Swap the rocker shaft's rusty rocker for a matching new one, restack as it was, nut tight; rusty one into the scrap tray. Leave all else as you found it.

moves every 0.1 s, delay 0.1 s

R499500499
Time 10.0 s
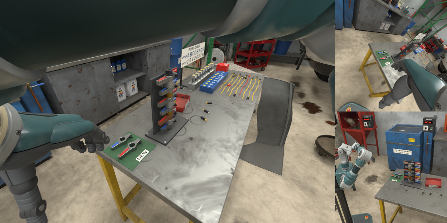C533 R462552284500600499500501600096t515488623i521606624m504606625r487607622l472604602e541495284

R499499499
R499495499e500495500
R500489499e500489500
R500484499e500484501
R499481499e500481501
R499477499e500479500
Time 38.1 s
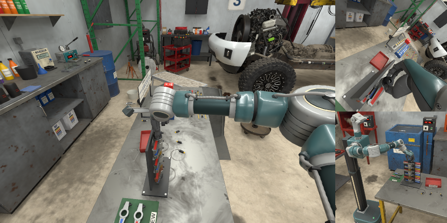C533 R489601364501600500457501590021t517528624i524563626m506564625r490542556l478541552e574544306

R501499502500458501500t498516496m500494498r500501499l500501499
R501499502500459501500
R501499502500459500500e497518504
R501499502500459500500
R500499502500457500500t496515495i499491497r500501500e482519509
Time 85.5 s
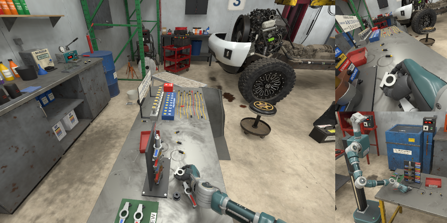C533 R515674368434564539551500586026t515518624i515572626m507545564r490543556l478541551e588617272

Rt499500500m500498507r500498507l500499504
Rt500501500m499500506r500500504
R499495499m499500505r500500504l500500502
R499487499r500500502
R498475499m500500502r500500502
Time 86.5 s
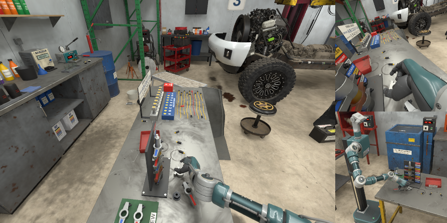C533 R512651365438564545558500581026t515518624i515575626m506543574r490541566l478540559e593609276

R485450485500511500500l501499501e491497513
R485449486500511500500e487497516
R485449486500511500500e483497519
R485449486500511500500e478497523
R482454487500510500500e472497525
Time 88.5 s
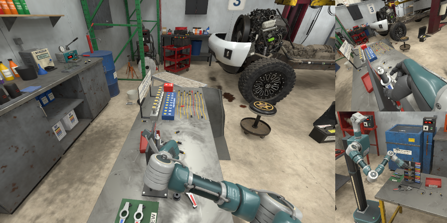C533 R490619360454564562580500559026t515518624i515575626m506543574r490540566l479539560e568611293

R502509506
R500504508
R499501505
Rt500501500
hold
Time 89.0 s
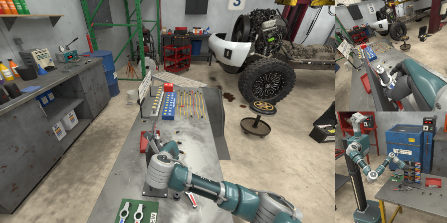C533 R491622363454564562580500560027t515518624i515575626m506543574r490540566l479539560e569611293

Rt500502500
Rt500501500i500497500
Ri500495500
Ri500495500
Rt499500500i500494500
Ri500494500
Ri500494500
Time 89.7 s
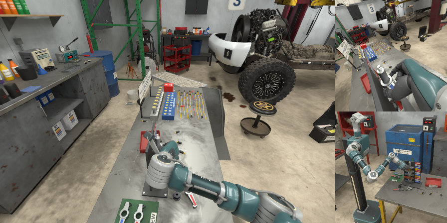C533 R491622363454564562580500559024t515518625i515569626m506543574r490540566l479539560e569611293

Ri500494500
Rt500503500i499498500
Rt501516498i501487496m500500499r500500499l500500498
Rt502529493i504476490m500500497r500500497l500500497
Rt503536488i506468484l501500497
Rm500500497r500500497l501501497
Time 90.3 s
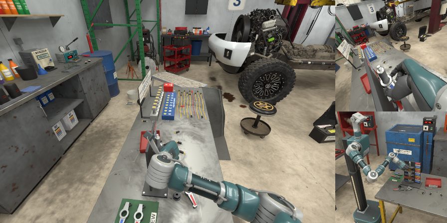C533 R491622363454564562580500559018t515520624i516564625m506544571r490540563l479539557e569611293

Rt503535488i506467484m500500497r500500497
R499499500m500500497l500500498
Rt504535488m500500497r500500497l500500498
hold
Rm500500497r500501497l500501498
R499499499500501499500
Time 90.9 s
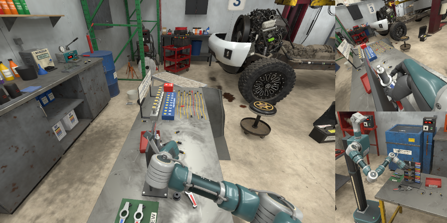C533 R491622363454564562580500559018t514521624i516564625m506544566r491540558l479540553e569611293

R499498499500503499500m500500497l500501498
R498496499500504500500r499501498
R498494498500505500500
R499487498m500501498r500501499l500501499
R499477499
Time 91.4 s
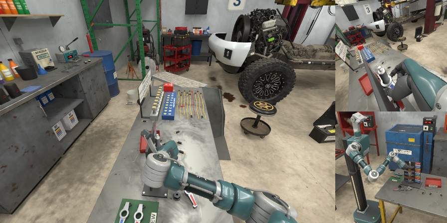C533 R491618362459565564584500555019t513521624i516564625m506544563r490542556l478541551e565611295

R499464499t507535488m500501499r500502499e496485512
R499451498e495479516
R503449498e497478515
R509455499e502481511
R520472499e515488502
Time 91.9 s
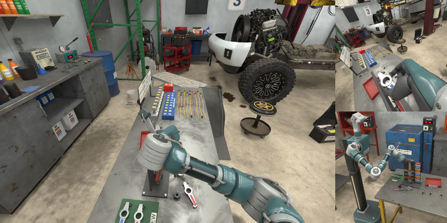C533 R493597362459565564584500555019t514521624i516564625m506545562r490543556l478542551e564601301

R534491500e531496490
R541511500501499500500e542505478
R539528501501497500500e544510470
R532540502500496500500e540513467
R524547502500495500500e533512467
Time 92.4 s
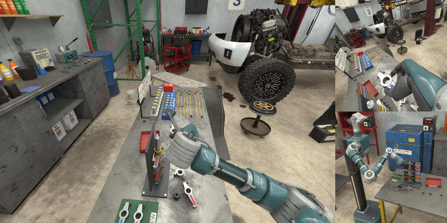C533 R511605364456564563582500558019t514521624i516564625m506545562r490543556l478542551e583604290

R518550502500494500500e528511469
R517551502500494500500e524509470
R518551502500494500500e520507472
R518550502501494500500e517506475
R518551502501494500500e513505478
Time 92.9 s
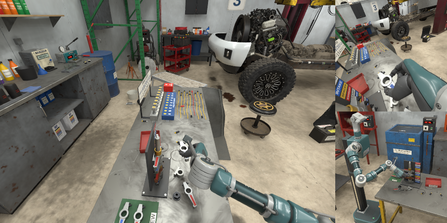C533 R521633365449564558575500566019t514521624i516564625m506545562r490543556l478542551e595609275

R517551502500495500500e510505481
R517550502500495500500e506506484
R517551502500494500500e503507486
R515549502500495500500e499510489
R511547501500497500500e493513492
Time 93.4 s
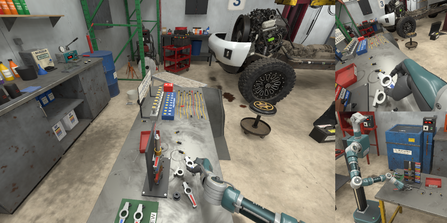C533 R530661367444564552568500574019t514521624i516564625m506545562r490543556l478542551e597613266

R505539500500498500500e490514495
R501527499e491511497
R500515499t507535488i506467485e494507499
R499505499
hold
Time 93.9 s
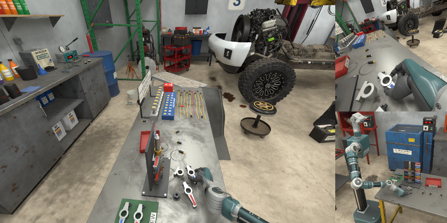C533 R532675367442564551566500575019t516521624i515564625m506545562r490543556l478542551e594618265

hold
R500500499t502518496i503482494
Rt499500500i500499500
Rt500499500i500501500
Rt500499500i500502500
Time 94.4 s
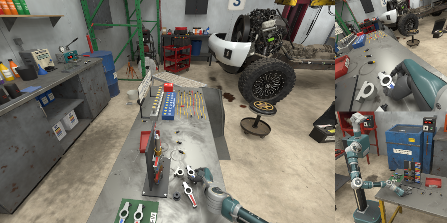C533 R532675367443564551566500575022t515518624i515566626m506545562r490543556l478542551e594618265

Rt500499500i500502500
Rt500498500i500502500
Rt500495500i500509500m500499504r500498504l500499503
Rt500497500i500508500m500499506
Rt500501500m500500506r500498507l501498506
Rt500504500m500500506l500499503
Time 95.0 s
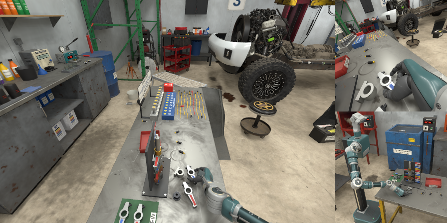C533 R532675367443564551566500575029t515515624i515575626m506544569r490541561l478540556e594618265

R499495499m500500506l500500503
R499488500r500500502l500500503
R497476500r500500502
R495464498m500500501r500500502
R488457496500498500500r500500502e512481508
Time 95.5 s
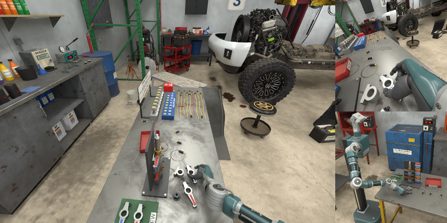C533 R531665367443564551567500575027t515518625i515576626m506544574r490541565l478540559e596614265

R480455494500496499500l501499501e510481511
R474455493500495499500e505485512
R471457492500494500500e502488512
R471457492500494500500e501488513
R472457492500494500500e499488514
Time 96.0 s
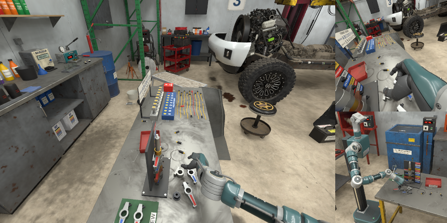C533 R519642363439564546560500580027t515518625i515576626m506544574r490540566l479539560e599606272

R471457492500495500500e497488516
R471457492500495500500e494489518
R469461493500495500500e490492519
R466469495500496501500e484496521
R467480497500497501500e481500519
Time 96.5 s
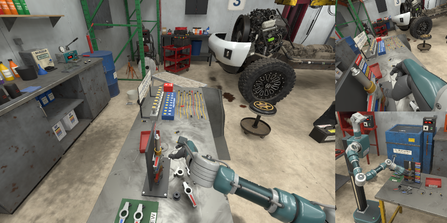C533 R503621360435564540553500585027t515518625i515576626m506544574r490540566l479539560e594602282

R474491500e483503514
R484498500e489503508
R493499499
hold
hold
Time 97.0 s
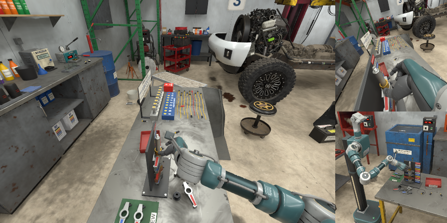C533 R495619360434564539551500586027t515518625i515576626m506544574r490540566l479539560e589603286

hold
hold
R495504501
R492508503
R488513506501499499500
R486516507
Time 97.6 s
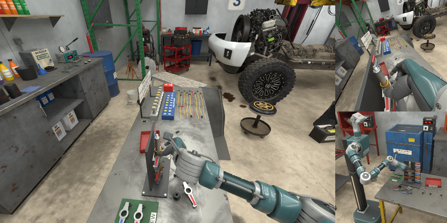C533 R493621361434564539551500586027t515518625i515576626m506544574r490540566l479539560e586605287

R487514506
R491510504
R495504501
R498501499
hold
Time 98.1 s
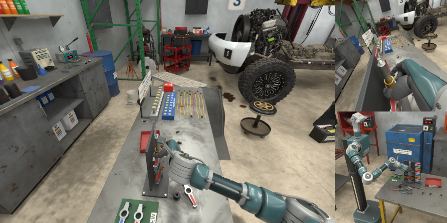C533 R489627364434564539551499586027t515518625i515576626m506544574r490540566l479539560e582608288

hold
Rt500503500i500495500
Rt500505500i500493500
Ri500493500
Rt499505500i500493500
Rt499504500i500493500
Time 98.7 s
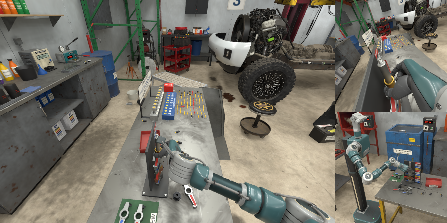C533 R489627364434564539551499586018t515523625i515568626m506544574r490540566l479539560e582608288

Rt500505500i500495500
Rt501506499i501492498r500500499l500500499
Rt501512497i502487496m500500497r500500497l500500498
Rt502518495i503481494l501500497
Ri503482494m500500497r500500497
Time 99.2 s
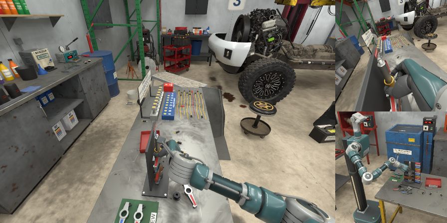C533 R489627364434564539551499586015t515524625i515565626m507544572r490540564l479539558e582608288

R499498499t501519495i503481494m500500497r500500497l501501497
R498493499m500500497r500500497
R498486499m500500497r500500497l500500498e500492506
R498473499m500500497r500500497l500500498e501486510
R499462499e501482512
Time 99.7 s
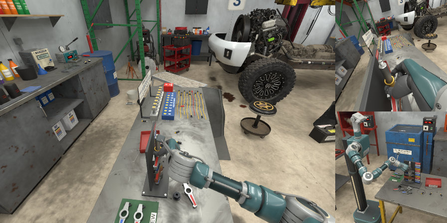C533 R489621364434564539551499586015t514525624i515565626m507544568r490540560l479539554e582605290

R499452499t503518495m500500497r500501497l500501498e500480513
R499448499e499477514
R502451497m500500497l500501498e501477512
R508458496m500501498r499501499e506479507
R520473492e517486495
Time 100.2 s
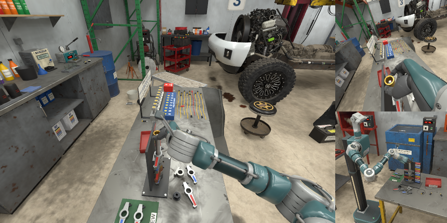C533 R490596363434564539551499586015t515525624i515565626m507544563r490541557l479541552e583593296

R531491488e529494482
R538510485r500502499l500501499e536500471
R539523485e538503464
R534534487e533506462
R528542489e526508463
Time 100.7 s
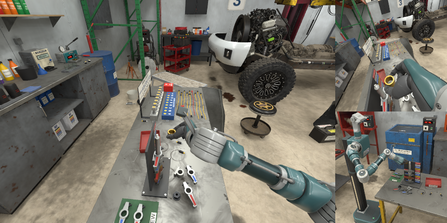C533 R507600358434564540551499586015t515525624i515565626m507545563r490543556l478542551e600593281

R524546490
R523547490
R522547490
R522547490
R522547490e511503475
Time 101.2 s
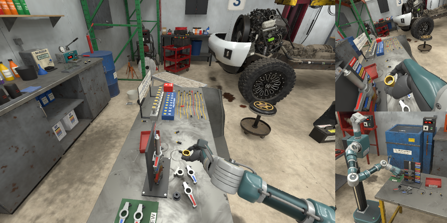C533 R522628352434564539551499586015t515525624i515565626m507545563r490543556l478542550e609598264

R523547491
R522547491
R522547490
R522547490
R521546491e499510484
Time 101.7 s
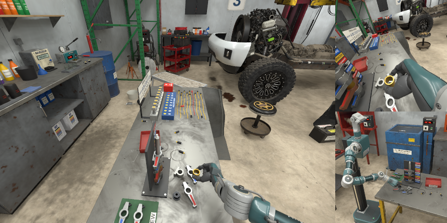C533 R533651348434564539551499586015t515525624i515565626m507545563r490543556l478542550e611602252

R515545493
R509543495
R503533497
R501521499500500499500
R500509500
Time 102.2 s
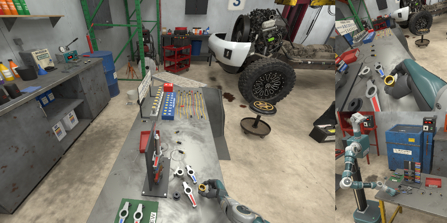C533 R539673346434564539550499586015t515525624i515565626m507545563r490543556l478542550e607611247

hold
R499500499
hold
Rt502514497i502485496
Rt500505499i500495499
Rt500499500i500501500
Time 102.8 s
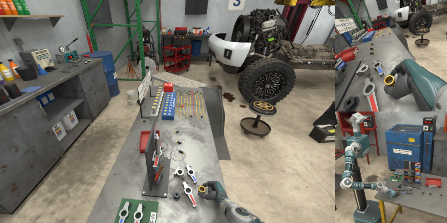C533 R539674346434564539551499586016t516525624i515566626m507545563r490543556l478542550e607611248

Rt500499500i500501500
Rt500499500i500502500
Rt500498500i500502500
Rt499495500i500507500m500499502r500499501l500499501
Rt499493500i500508500m500499505r500499502l501497503
Rt499496500i500506499m500498507r500498506l500499504
